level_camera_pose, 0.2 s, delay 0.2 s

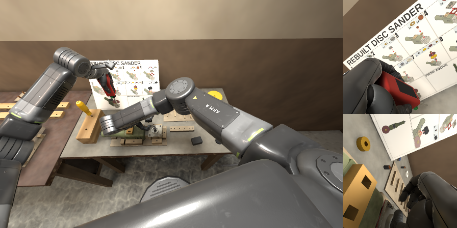R -104 559 338, 66 75 -5, 14 -5 99, 7, tips 17 31 107, 18 63 108, 6 43 74, -9 40 66, -21 39 60. L -307 410 463, 0 100 0, 11 0 -99, 36, tips 15 -21 124, 21 -72 126, 4 -71 125, -13 -69 120, -28 -67 109. Base. Head -17 53. Camera 641, 0 81 59, 100 0 0
R474640334566575495514495599007t500500500i500500500m500500500r500500500l500500500 L423603366500600500511500401036t500500500i500500500m500500500r500500500l500500500 B500500500 E500500

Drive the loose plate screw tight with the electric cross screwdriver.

R475643335566575494514495599007t500499500 L423602366500600500511500401021t502463486i500519495m500511496r501506498
